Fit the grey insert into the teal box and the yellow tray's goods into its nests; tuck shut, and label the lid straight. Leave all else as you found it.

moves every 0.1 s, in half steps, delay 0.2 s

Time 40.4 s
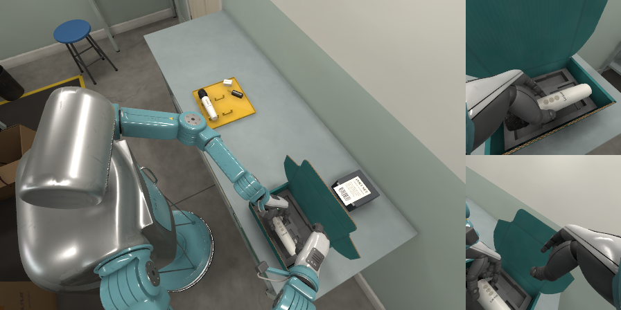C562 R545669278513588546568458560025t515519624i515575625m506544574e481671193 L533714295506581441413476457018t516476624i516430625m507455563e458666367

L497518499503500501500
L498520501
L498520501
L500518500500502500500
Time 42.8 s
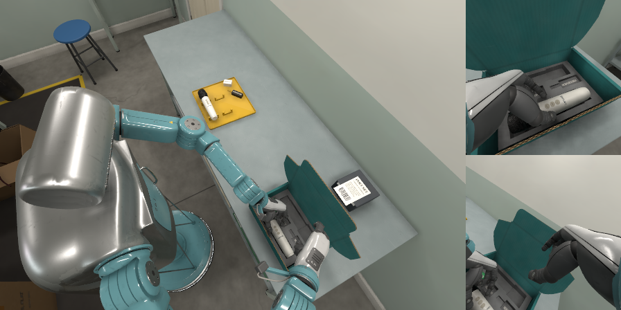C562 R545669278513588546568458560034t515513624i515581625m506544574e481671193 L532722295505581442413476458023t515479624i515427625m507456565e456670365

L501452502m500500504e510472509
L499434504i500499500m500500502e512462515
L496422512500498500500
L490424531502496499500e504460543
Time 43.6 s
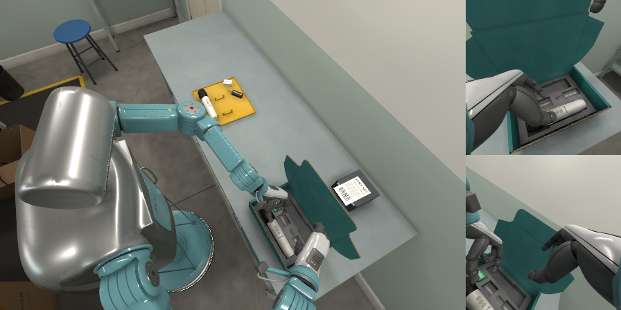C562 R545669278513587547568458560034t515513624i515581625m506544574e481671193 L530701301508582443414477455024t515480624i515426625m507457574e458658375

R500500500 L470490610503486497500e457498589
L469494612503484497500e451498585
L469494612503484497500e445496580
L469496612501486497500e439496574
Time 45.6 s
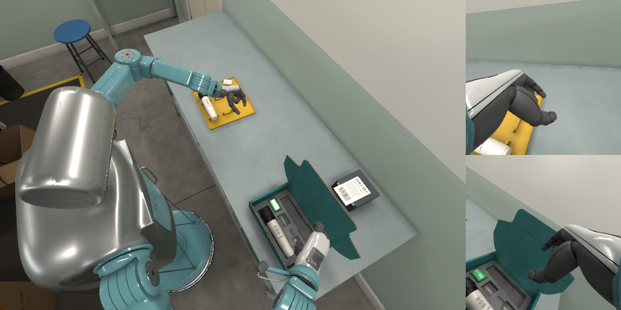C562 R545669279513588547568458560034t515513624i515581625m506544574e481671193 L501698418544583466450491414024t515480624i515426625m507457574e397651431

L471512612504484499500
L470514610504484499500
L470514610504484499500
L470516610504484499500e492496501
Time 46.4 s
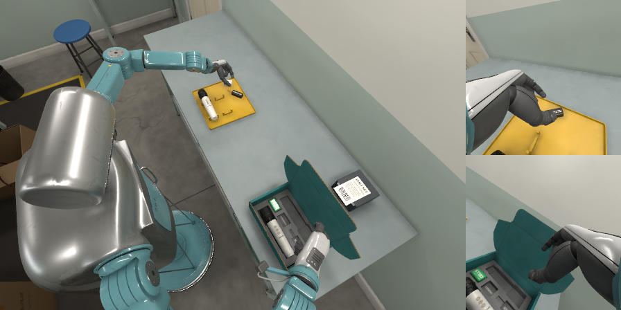C562 R545669279513588547568458560034t515513624i515581625m506544574e481671193 L489704465551584482471497404024t515480624i515426625m507457574e387650432

L485542560504490499500
L492542537
L495538516
L498524507
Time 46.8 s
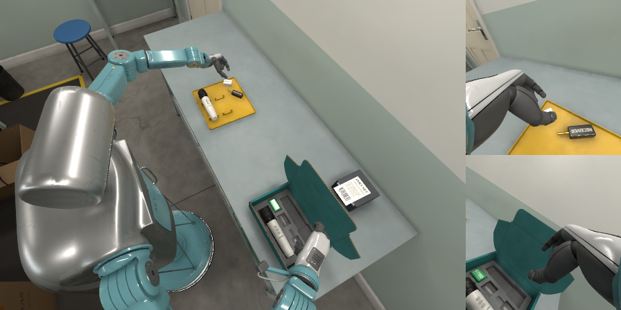C562 R545669279513588546568458560034t515513624i515581625m506544574e481671193 L485711482554584488479500402024t515480624i515426625m507457574e391653431

L501514502
L502504499500498500500
hold
L500500500
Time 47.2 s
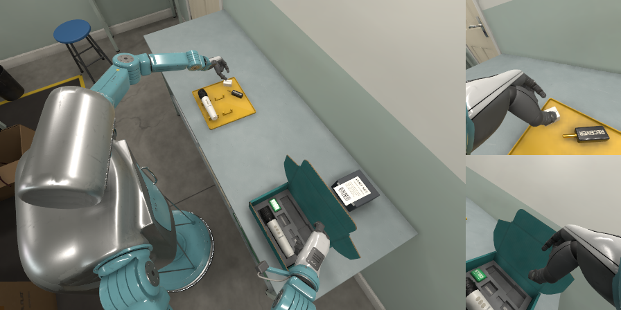C562 R545669279513588546568458560034t515513624i515581625m506544574e481671193 L484716485554584489480500402024t515480624i515426625m507457574e393656430

hold
hold
hold
L499506498
L499512498
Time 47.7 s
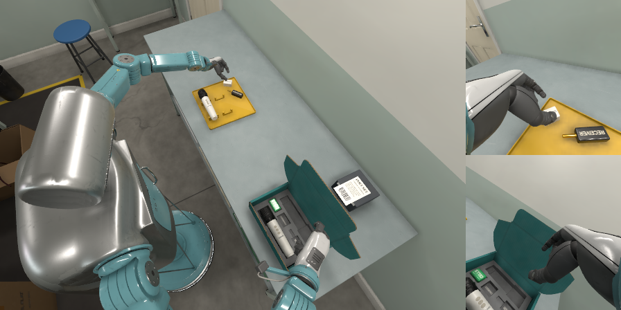C562 R545669279513588546568458560034t515513624i515581625m506544574e481671193 L484716485554584489481500402024t515480624i515426625m507457574e393656430

L502520499
L502524499
L500530500501500502500
L500532500
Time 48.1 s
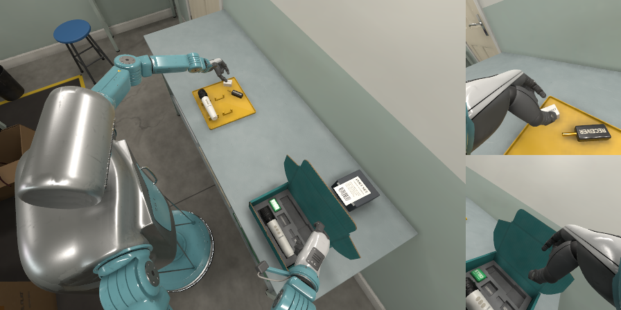C562 R545669279513588546568458560034t515513624i515581625m506544574e481671193 L484719484554584489481500402024t515480624i515426625m507457574e394657430

L500532500
L499526498
L500518500
L500512500
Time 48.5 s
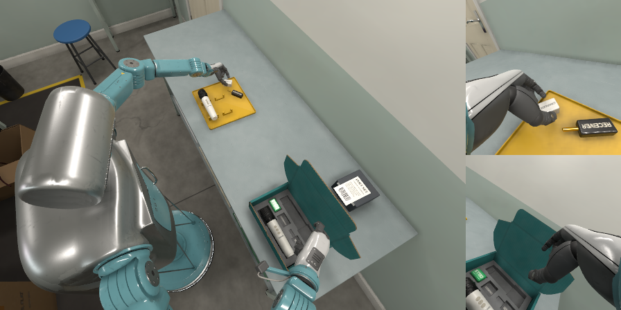C562 R545669279513588546568458560034t515513624i515581625m506544574e481671193 L484726484553584489480500402024t515480624i515426625m507457574e396660429

hold
hold
hold
Lt500495500i500504500
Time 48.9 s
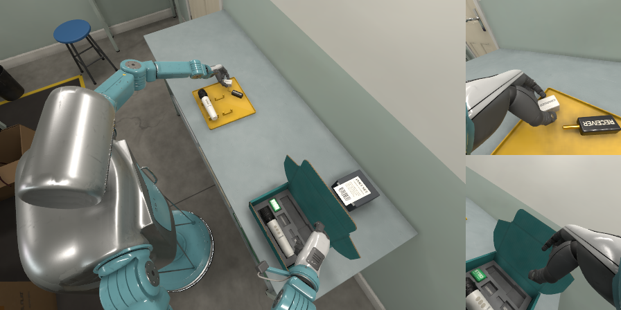C562 R545669279513588546568458560034t515513624i515581625m506544574e481671193 L484728484553584489481500402024t515480624i515426625m507457574e397662428

hold
Li500504500
Lt500496500i500504500
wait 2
Lt500489497i501511497m500500498
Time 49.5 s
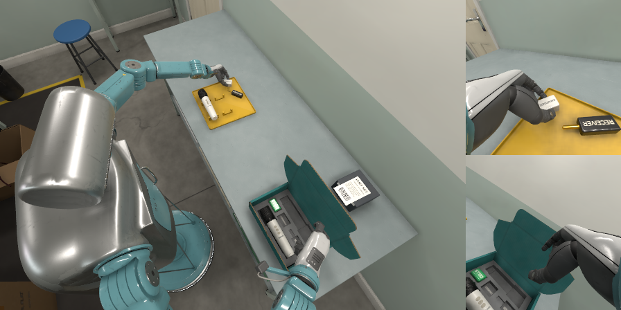C562 R545669279513588547568458560034t515513624i515581625m506544574e481671193 L484728484553584489481500402015t516474624i515431625m507457574e397662428

Lt502479493i503521493m500500497
Lt502478493i503521493m500500497
Lm500500497
L500496500t502480494m500500497
L500490500t501481494i502519494m500500497
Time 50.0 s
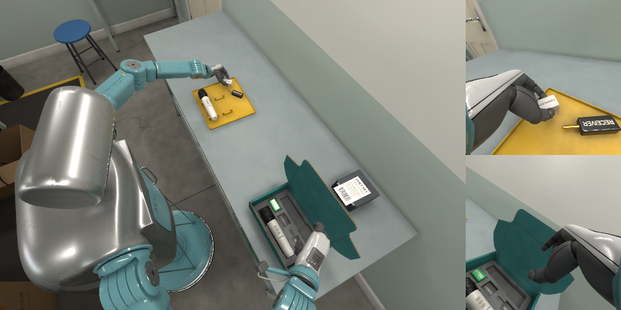C562 R545669279513588546568458560034t515513624i515581625m506544574e481671193 L484728484553584489481500402012t516472624i516433625m507457572e397662428

L500476500t501482495i502518495m500500497e492482507
L500460500t501484495i502517495m500500497e486474509
L501446496t502485496i503516496m500500497
L503438484500502500500t501486496i502514496m500500497
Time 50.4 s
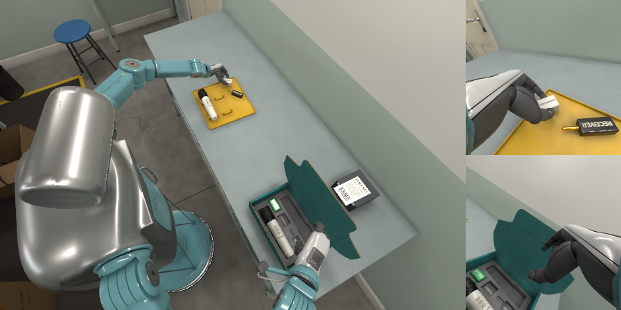C562 R545669279513588546568458560034t515513624i515581625m506544574e481671193 L484726484553584489480500402012t515472624i515433625m507457568e396660429

L509440465500506500500t501487497
L514450442500510500500t501488497i501513497m500499498
L521468421500512500500i502512497
L526482404500514500500t501488497m500499499
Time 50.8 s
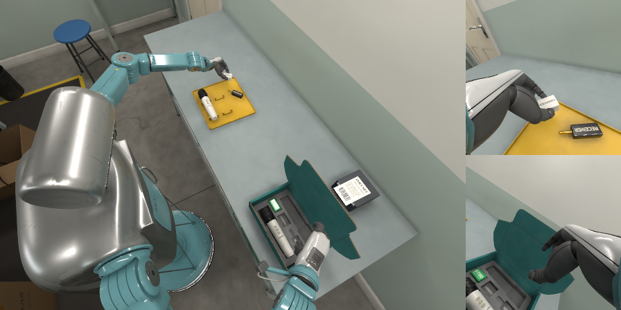C562 R545669279513588547568458560034t515513624i515581625m506544574e481671193 L485714481553584489479500402012t515472624i515433625m507457564e391655431

L529492395500516500500t501489497i502511497m500499499
L530494390498516501500t501490498i501510498e500498500
L530494390498516501500e506498500
L530492392499516498500e513502500
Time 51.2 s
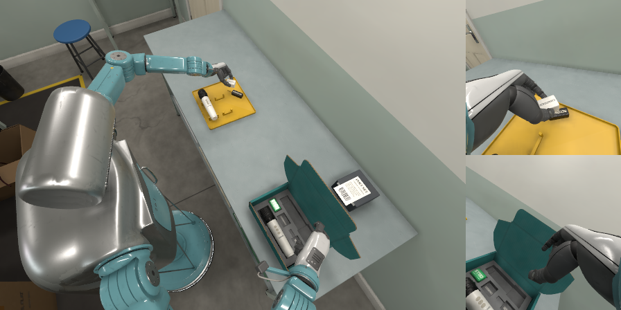C562 R545669279513588547568458560034t515513624i515581625m506544574e481671193 L490709462552584484470501405014t515472624i515433625m507455563e388654431

L530494392500516500500t501491498
L532494391500516500500t501492498i502509498
L534494391498516501500t501493498i502507498
L533494393498516501500t501494498i501507498
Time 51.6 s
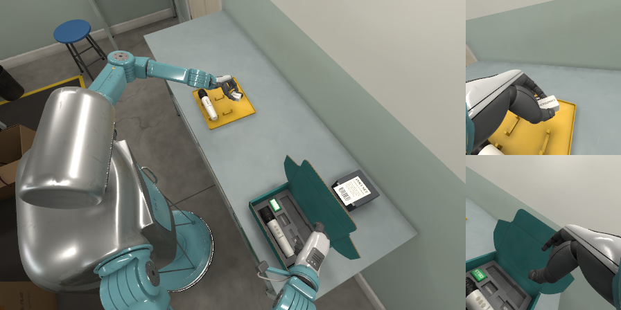C562 R545669279513588546568458560034t515513624i515581625m506544574e481671193 L496708439550584478459501409014t515473624i515432625m507455562e390654431

L533494393500516500500e544508493
L533494393500516500500t501490498i501510498
L534492391498518501500t501484496i502514496
L535492393498518501500i502515496
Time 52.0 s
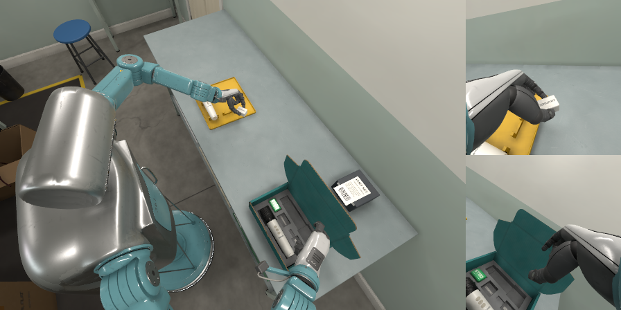C562 R545669279513588546568458560034t515513624i515581625m506544574e481671193 L503706416547584473449500414015t515473624i515433625m507455562e398657430

L535494393500516500500t501484496i502516496
L535494393500516500500t501485496i502515496e567512473
L535494393500516500500t501486496i502514496e570508470
L535492393499516498500t501488497i502512497e570508465
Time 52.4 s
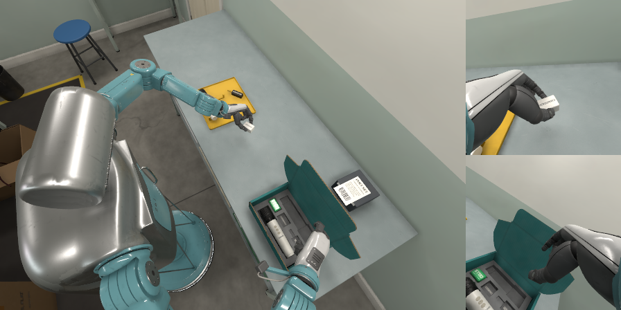C562 R545669279513588546568458560034t515513624i515581625m506544574e481671193 L509705393543584467439500420013t515472624i515433625m507455562e410661426

L535494393500516500500t501489497i502511497e570512459
L537492394500516500500t501490498i502510498e570508452
L537492394500514500500t501491498i501510498e569506449
L536492395500514500500e568504445
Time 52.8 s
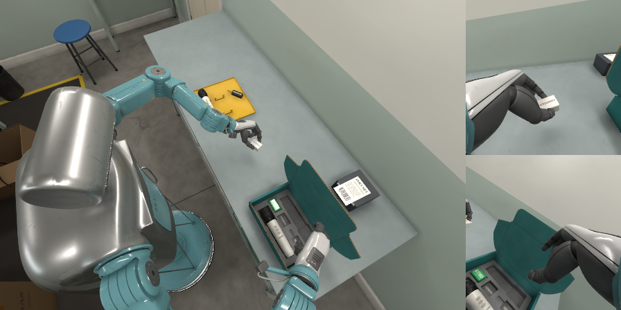C562 R545669279513588546568458560034t515513624i515581625m506544574e481671193 L516704370539584462431500428014t515472624i516433625m507455562e425663418

L537494394500516500500i501509498e564504440
L537494394499516498500t501492498e561502437
L537492394499516498500t501493499i501508498e559498431
L537492394500516500500i500507498e555496426
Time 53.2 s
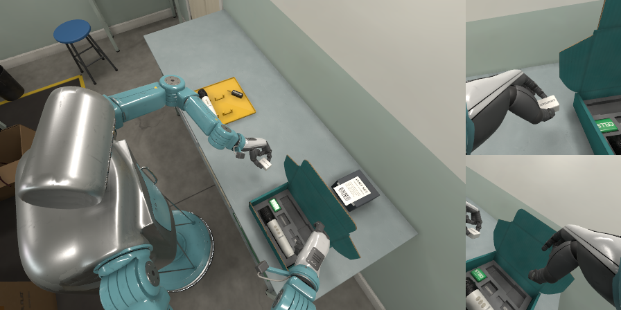C562 R545669279513588546568458560034t515513624i515581625m506544574e481671193 L524702348534584459423500436014t515473624i515433625m507455562e439664406

L539492393500516500500e551494421
L539492393500516500500t501493499i501506499m500500501e548494418
L537498400499514498500e540494419
L535508412499512498500t500494499i501505499e530498422
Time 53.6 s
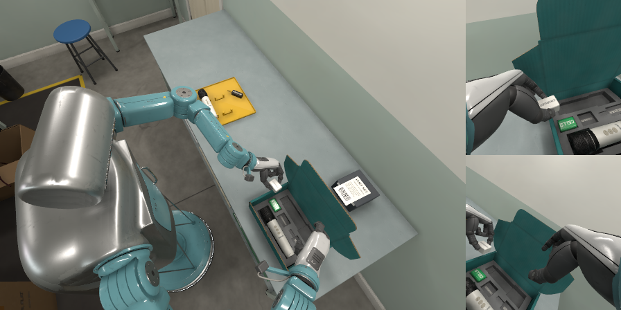C562 R545669279513588546568458560034t515513624i515581625m506544574e481671193 L532701325530584455416500445014t516473625i515433625m507455562e451663391

L528524429499510498500t500495499m500501501e519506432
L520544449500508500500t500496499i500504499m500501502
L513558470t500497499m500501503
L504564488i500503499m500500503
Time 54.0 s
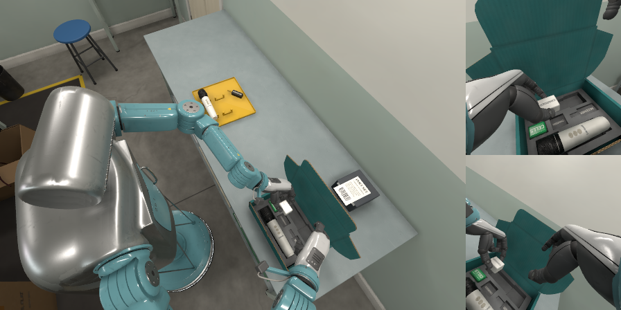C562 R545669278513588546568458560034t515513624i515581625m506544574e481671193 L538702306525584452412500453014t516473625i515432625m507455563e457662374

L499558498t500496499i501504499
L499544503t500493499i501506499
L501526502t500490498i501510498m500500499
L500514500t500489497i501511497m500500497
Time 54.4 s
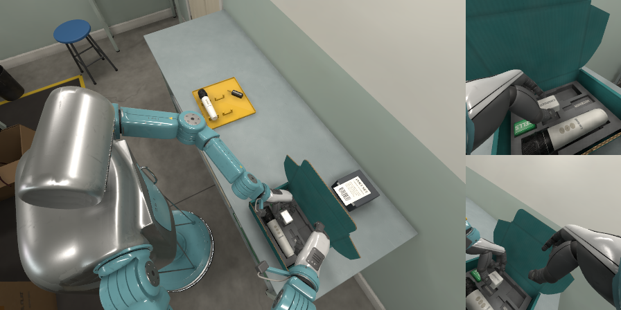C562 R545669279513588546568458560034t515513624i515581625m506544574e481671193 L540715302524584452411500455015t516474624i515432625m507456567e456668368

L500506500t501490497
Lt501491498i501509498m500499498
Lt501491498
Lt501490498i502509498m500499499
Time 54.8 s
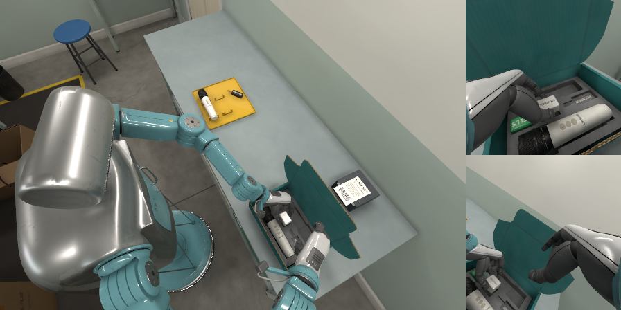C562 R545669279513588546568458560034t515513624i515581625m506544574e481671193 L540719302525584452411500455014t515473624i515433625m507456564e456670367

hold
Lt501491498
L500502500i501509498
L500506500497502499500
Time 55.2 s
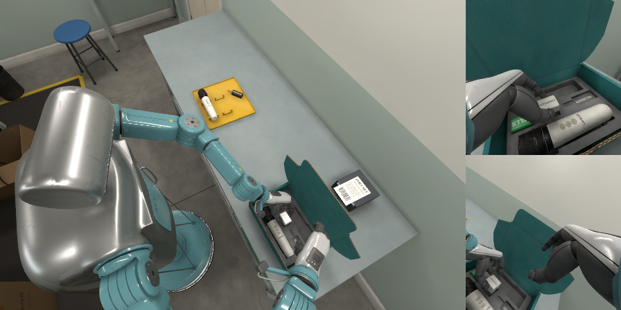C562 R545669279513588547568458560034t515513624i515581625m506544574e481671193 L540719302525584452411500455014t515473624i516433625m507455563e456670367

L500510500
L501512502t501492498
L498516501499500498500e500502500
L498516501e500504500
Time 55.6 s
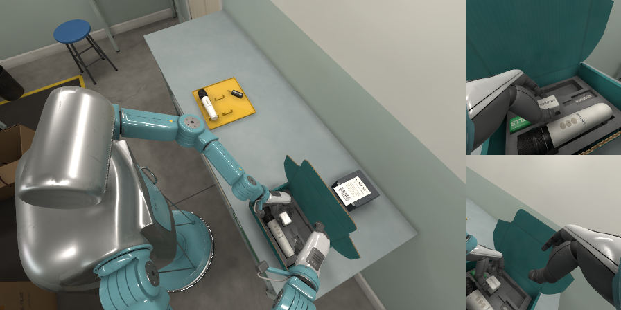C562 R545669279513588547568458560034t515513624i515581625m506544574e481671193 L540720302525583451410500456014t515473624i515433625m507455563e455671367

L500514500
L500512500
L500508500
L500506500
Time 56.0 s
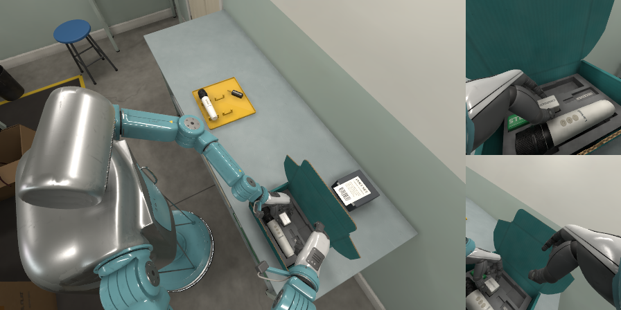C562 R545669279513588546568458560034t515513624i515581625m506544574e481671193 L540723303525583450410501456014t515473624i515433625m507455563e455672367

hold
hold
Lt500495499i500505499
Lt499500500i500501500
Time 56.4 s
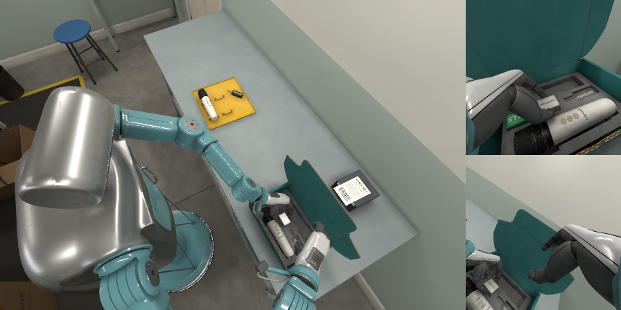C562 R545669279513588546568458560034t515513624i515581625m506544574e481671193 L540724303525583450410501456014t516473624i515433625m507455563e455673367

Lt500501500i500499500
Lt500502500i501499500
Lt500503500i501498500
Lt499503500i500498500
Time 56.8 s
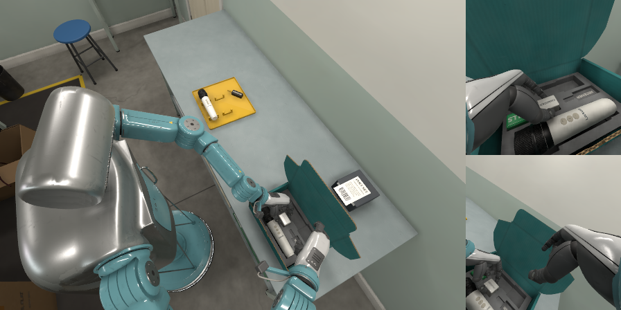C562 R545669279513588546568458560034t515513624i515581625m506544574e481671193 L540724303525583450410501456015t516473624i515431626m507455563e455673367

Lt499504500
hold
R497492499 L500498500
R493480498 L500490500t499503501
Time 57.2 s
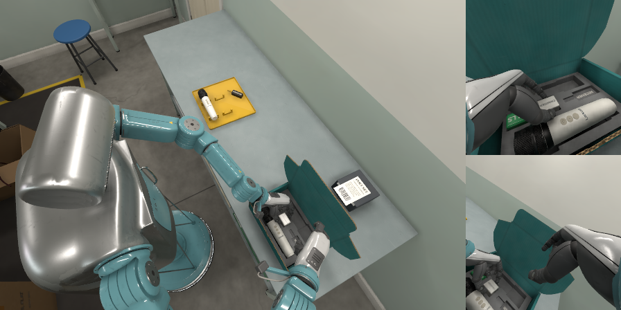C562 R545669279513588546568458560034t515513624i515581625m506544574e481671193 L540724303525583450410501456018t516475624i516429626m507455563e455673367

R484460495 L502476499
R471438491 L503462501t500501500m500500501
R463426490 L499446503m500501504
R460424488 L496430506m500501506e510464524
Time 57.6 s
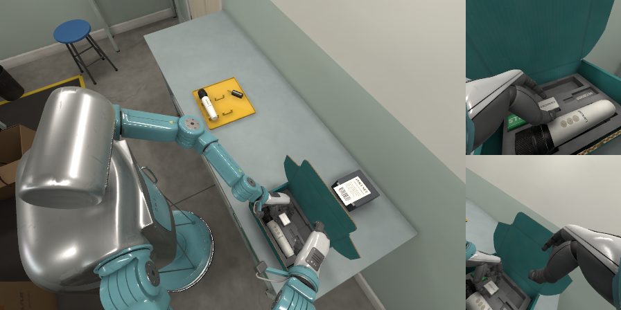C562 R544665278513587547568458560034t515513624i515581625m506544574e481669192 L540722302525583450410501456022t515478625i515429625m507455563e455672367

R463436490 L490428514m500500506e507462533
R470454491 L478436527m500500506e499472547
R481474494 L466458548498498501500m499501505e487486566
R491488499 L456482570m499500502e473496581
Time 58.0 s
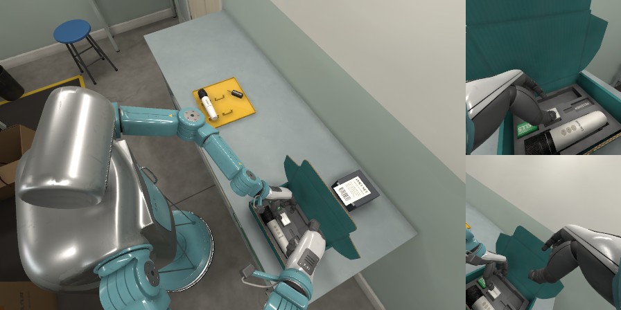C562 R536650276514588546568458560034t515513624i515581625m506544574e482662189 L539709304526583450410501456021t515478624i515429625m507456569e457666372

L454498588501496502500m500500501
R500500500 L459508597m500500501
L470512603501496502500e452502580
L484516607501496502500e451496572
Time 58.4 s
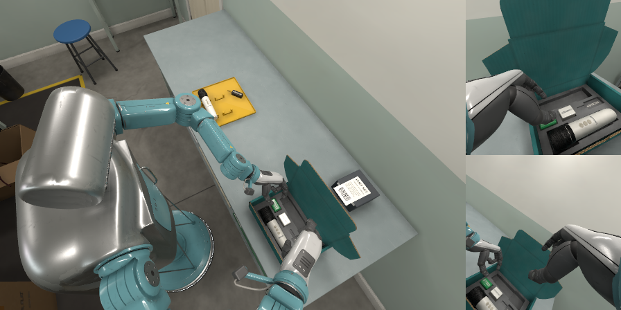C562 R533646275513587547568458560034t515513624i515581625m506544574e482660189 L531703317526583451411501454021t515478624i515429626m506456573e452664388

L501514606501496502500e457492559
L517514604501496502500e465490546
L530512598e477488531
L540510584500496500500e489486517
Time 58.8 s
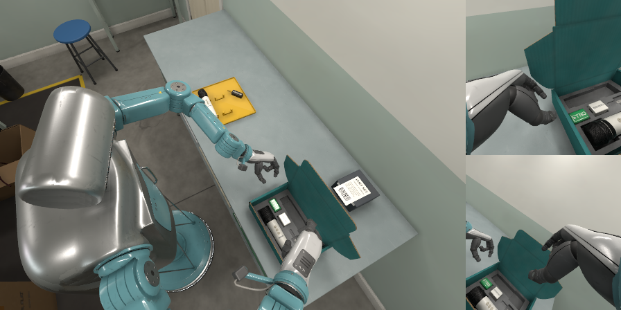C562 R533646275513587547568458560034t515513624i515581625m506544574e482660189 L527706339527583452413500451021t515478624i515428626m506456574e442664403

L539508563
L531506542
L519504523502498499500
L510500509
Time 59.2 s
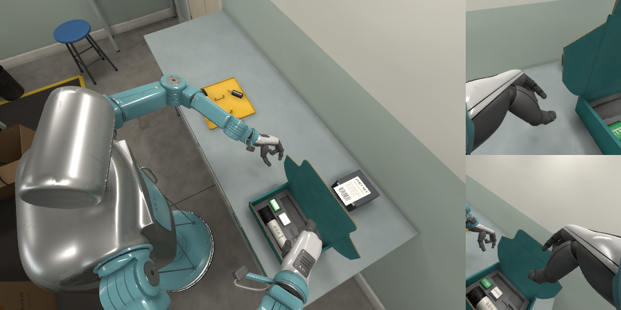C562 R533646275513588547568458560034t515513624i515581625m506544574e482660189 L535708357528583452414500449021t515478624i515428626m506456574e439662407

L503500501
hold
hold
hold
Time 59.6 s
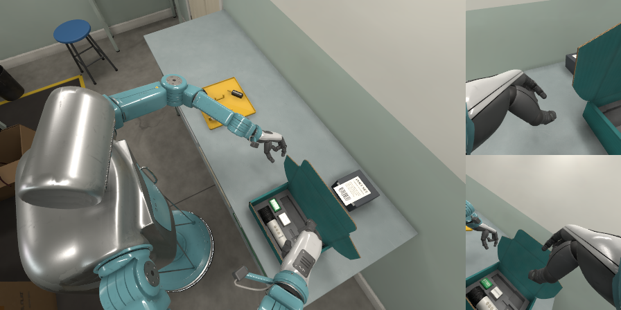C562 R533647275513588547568458560034t515513624i515581625m506544574e482660189 L537709360528584453414500448021t515478624i515428626m506456574e439662407

hold
L500502500
hold
L500502500
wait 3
B502502503
B507505513
